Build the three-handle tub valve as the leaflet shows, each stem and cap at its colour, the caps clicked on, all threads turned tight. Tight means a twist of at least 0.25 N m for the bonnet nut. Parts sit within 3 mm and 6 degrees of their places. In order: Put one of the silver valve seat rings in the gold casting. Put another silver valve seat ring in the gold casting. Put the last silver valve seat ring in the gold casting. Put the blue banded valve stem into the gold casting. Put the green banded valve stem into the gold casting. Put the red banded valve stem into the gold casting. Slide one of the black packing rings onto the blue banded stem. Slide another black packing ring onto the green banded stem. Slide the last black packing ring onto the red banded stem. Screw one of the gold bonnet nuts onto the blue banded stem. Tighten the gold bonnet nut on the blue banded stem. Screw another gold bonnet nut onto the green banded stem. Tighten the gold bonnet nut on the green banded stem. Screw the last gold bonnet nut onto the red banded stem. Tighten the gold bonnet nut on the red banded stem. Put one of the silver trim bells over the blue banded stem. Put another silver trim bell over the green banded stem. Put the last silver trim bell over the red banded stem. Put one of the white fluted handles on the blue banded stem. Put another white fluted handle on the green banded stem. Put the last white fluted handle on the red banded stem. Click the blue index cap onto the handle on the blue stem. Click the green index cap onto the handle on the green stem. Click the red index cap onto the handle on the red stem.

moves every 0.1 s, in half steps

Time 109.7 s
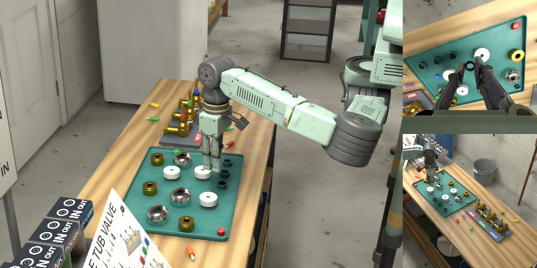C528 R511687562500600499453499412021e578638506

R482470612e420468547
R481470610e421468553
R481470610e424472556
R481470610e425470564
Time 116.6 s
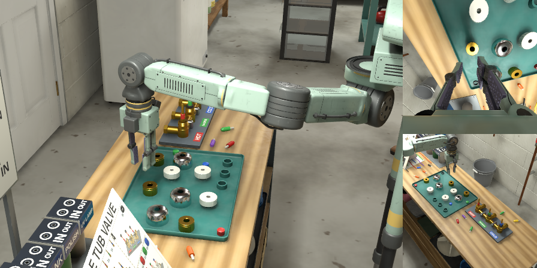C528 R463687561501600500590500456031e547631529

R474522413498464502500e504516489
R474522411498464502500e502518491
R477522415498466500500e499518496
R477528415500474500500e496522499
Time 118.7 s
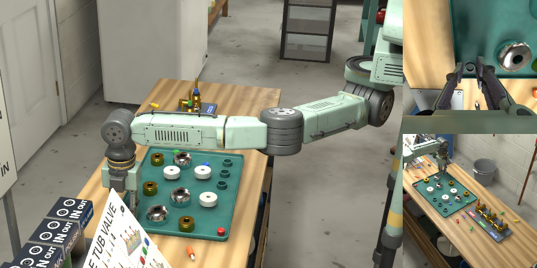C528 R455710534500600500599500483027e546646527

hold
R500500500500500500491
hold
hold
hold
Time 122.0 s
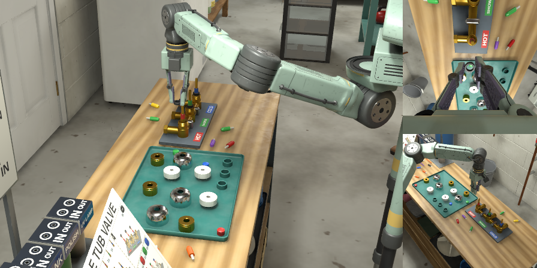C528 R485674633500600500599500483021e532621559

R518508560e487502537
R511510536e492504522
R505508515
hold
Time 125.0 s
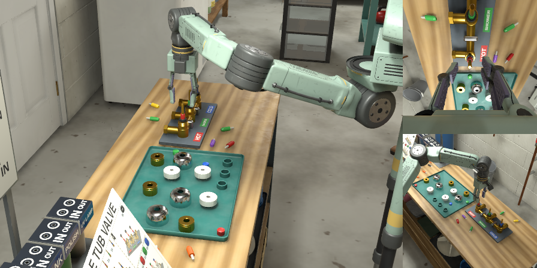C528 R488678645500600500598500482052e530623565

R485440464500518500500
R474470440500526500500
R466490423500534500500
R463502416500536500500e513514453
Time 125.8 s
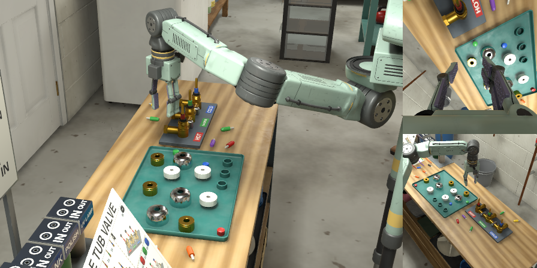C528 R475674613500600501579501439051e535626549

R469526429500534500500e508524468
R480550453498534500500e503532475
R491574477498534500500e496540482
R497584495498532500500e495544487
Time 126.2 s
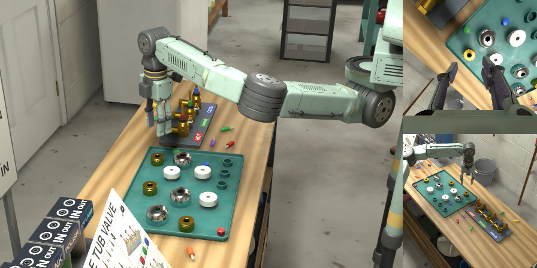C528 R471686605500600500562500421052e536633543

R500584500500528500500e494546489
R500568502500516500500e496534493
R500548502500506500500
R500524500
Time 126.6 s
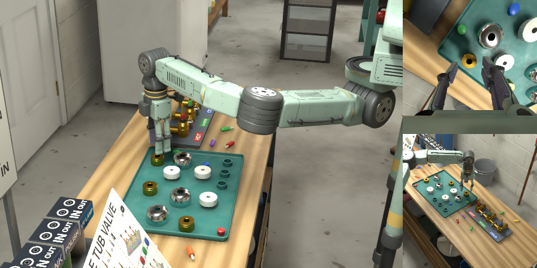C528 R471698605500600500553500415052e535640542

hold
hold
R500500500
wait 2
R498512502
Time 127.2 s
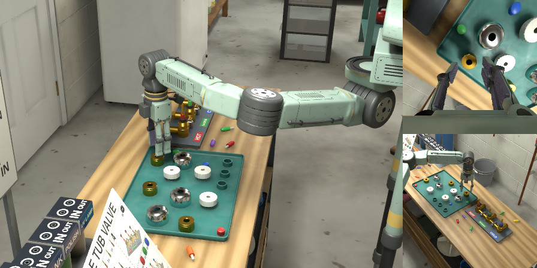C528 R471699605500600500553500415052e535641541

R498526502
R498536502
R498536500
R500532500
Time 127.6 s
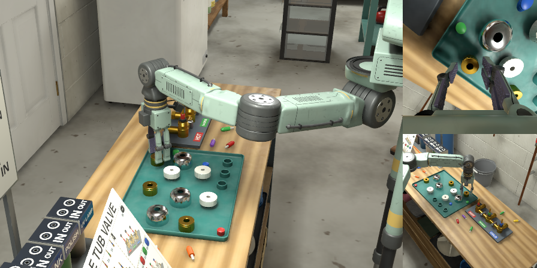C528 R470706605500600500553500416052e534645541

R500524500
R500512500
hold
hold
R500500500500500500460
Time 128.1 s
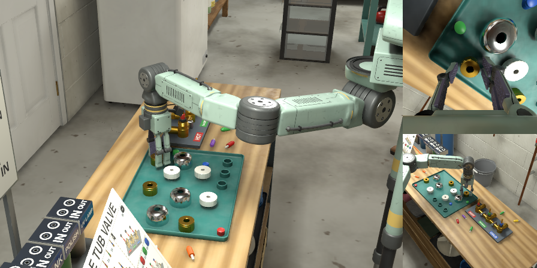C528 R471708605500600500553500416052e534646541

R500500500500500500460
R500500500500500500460
R500500500500500500460
R500500500500500500460
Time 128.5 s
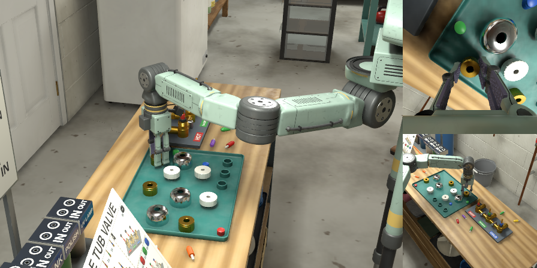C528 R471708605500600500553500416038e534646541

hold
hold
hold
hold
hold
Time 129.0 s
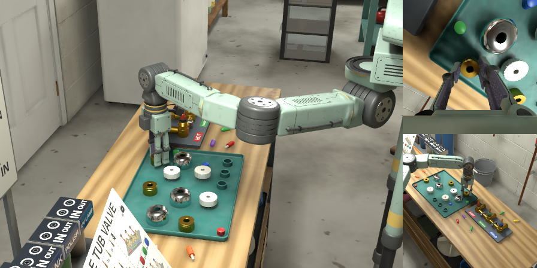C528 R471708605500600500553500416037e534646541

R500478500e504480499
R500454500
R500424500500498500500
R500408500500494500500
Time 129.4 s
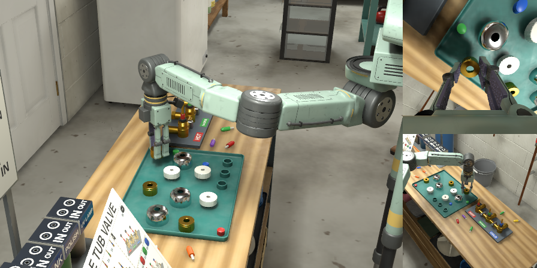C528 R471702605500600500554500416037e535641542

R500396500500486500500e506448511
R500392502500482500500e507442515
R502400508500480500500e506446519
R506414517500480500500e501456524
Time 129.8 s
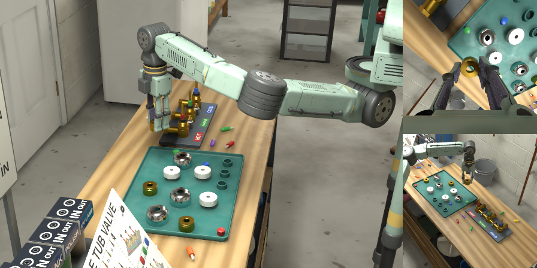C528 R471680606500600500562500421037e536630544

R513446542500482500500e494470530
R522476569500482500500e487480537
R528498590500480500500e481488547
R530504600500478500500e478492553
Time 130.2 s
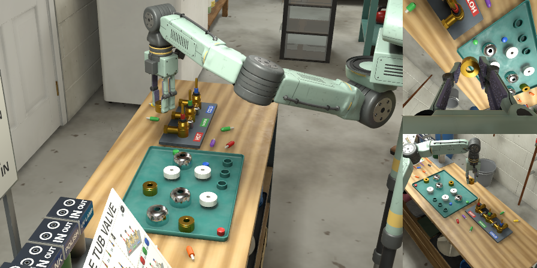C528 R474671616500600500572500431037e534626552

R532506606500478500500e477492560
R534504605500478500500e480490563
R534502605502478500500e481492567
R532502608502476500500e484492573
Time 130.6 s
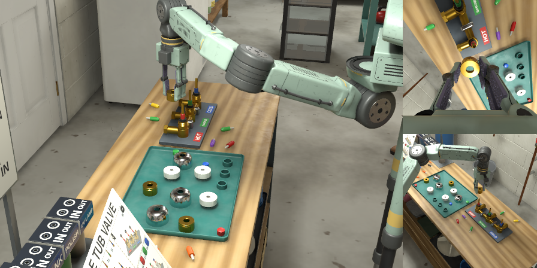C528 R482672641500600500584500445037e529624566

R531502604500478500500e486494574
R534502605500478500500e488496580
R533502603502478502500e491496577
R532502606502478502500e494498583
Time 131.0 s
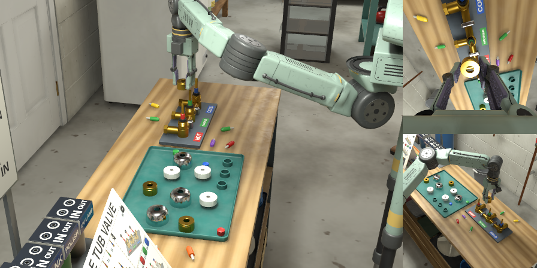C528 R488672663500600500592500460037e527623582

R532502606500478500500e499500588
R531504604500478500500e504502591
R532504598502480502500e505504587
R528502586502486502500e509506576
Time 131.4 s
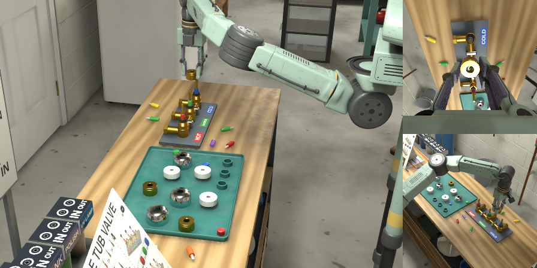C528 R494673682501600499596499473037e527623601

R518506560e508504551
R510510537500498500500e506506531
R503508514e500506512
hold
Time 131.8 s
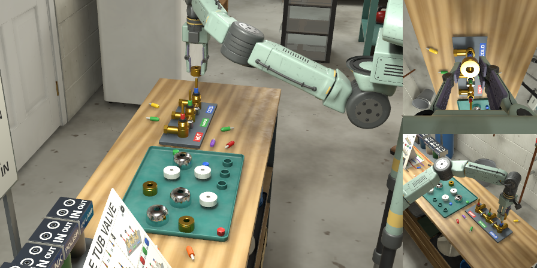C528 R498675694500600500598500478037e528624610

hold
R500498500
hold
hold
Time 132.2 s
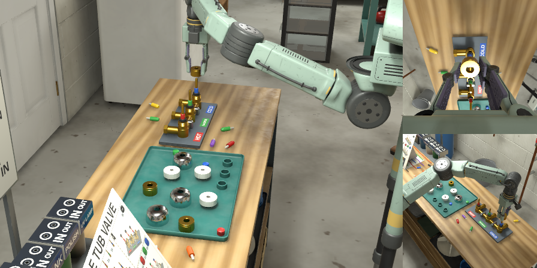C528 R498675694500600500598500478037e528625610

hold
R502516500
R502534500
R500546500
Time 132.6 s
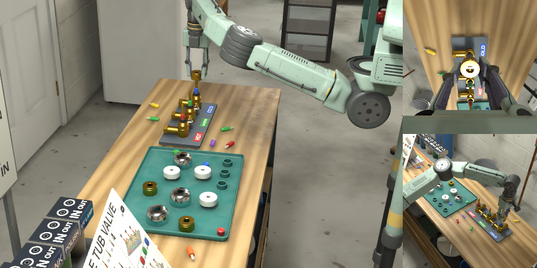C528 R498680694500600500598500478037e528626609

R500550500
R500554500
R500550500e494516493
R500542500
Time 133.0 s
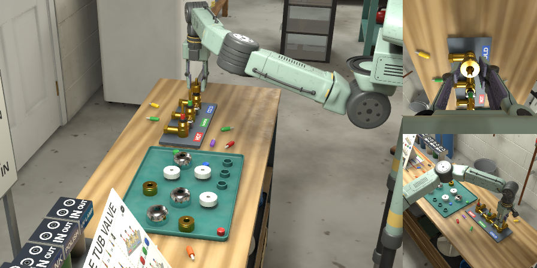C528 R498691694500600500598500478037e526631608

R500530500
R500522500
R500516500
R500508500
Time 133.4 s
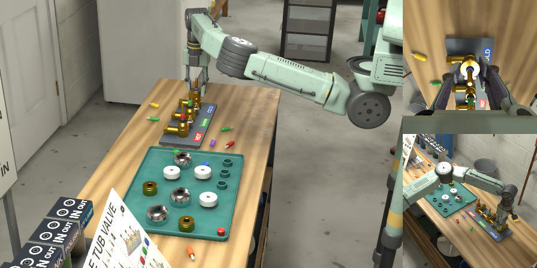C528 R498695694500600500598500478037e525633608

hold
hold
R502504500500546500500
R502504500500592500500e497510496
R500504500500614500500
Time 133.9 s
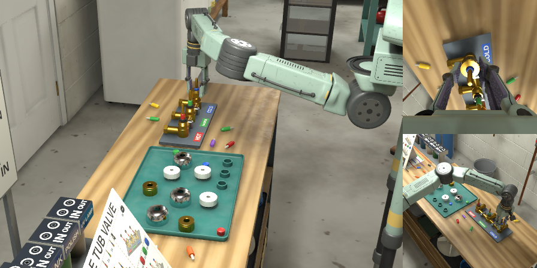C528 R498695694500600500586500450037e525634608

R500504500500616500500e497512496
R500504500500618500500
R500504500500614500500e497512496
R500504500500614500500
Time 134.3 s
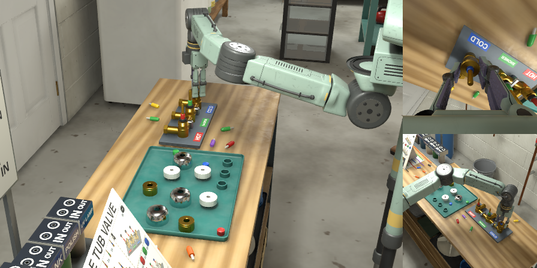C528 R498695694500600500521500402037e524637608

R500504500500616500500e497512496
R500504500500616500500
R500504500500616500500e498512498
R500504500500614500500
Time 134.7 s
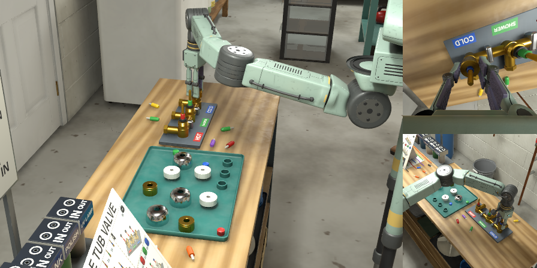C528 R498695694500600500442500418037e524639607

R500504500500616500500e498510500
R500504500500618500500
R500504500500614500500e499506496
R500504500500614500500
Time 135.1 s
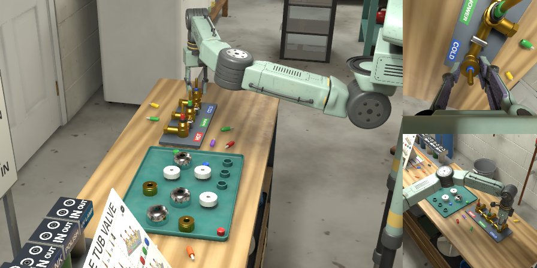C528 R498695694500600500403500477037e523641607

R500504500500614500500e498508500
R500504500500616500500
R500504500500616500500e498506502
R500504502500616500500
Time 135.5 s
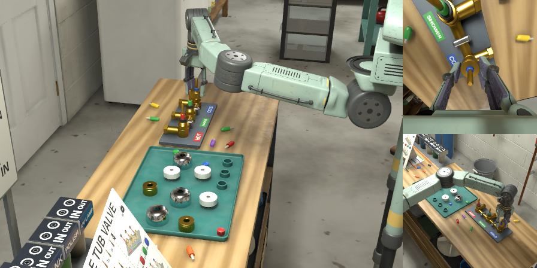C528 R498695694500600500423500564037e523643607

R500504502500618500500e500506500
R500504502500616500500
R500504500500614500500e498506502
R500502500500614500500
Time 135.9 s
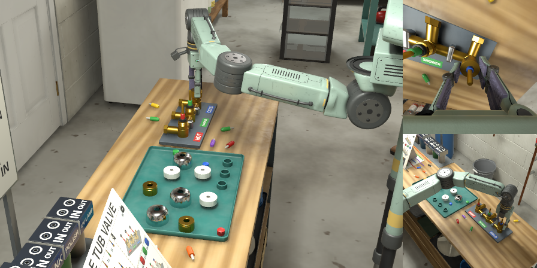C528 R498695694500600500496500600037e523644608

R500502500500614500500e500502498
R500502502500614500500
R500502502500610500500
R502502500500592500500e500502498
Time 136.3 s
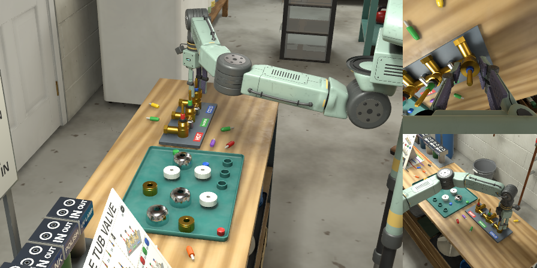C528 R498695694500600500562500578037e523646608

R502504500500572500510
R502504500500542500500
hold
R498498500
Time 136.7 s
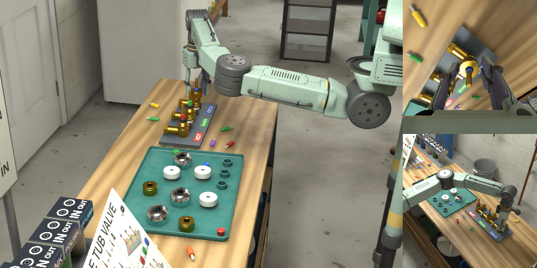C528 R498696694500600500590500544047e523646608

hold
hold
hold
R500500500500456500500
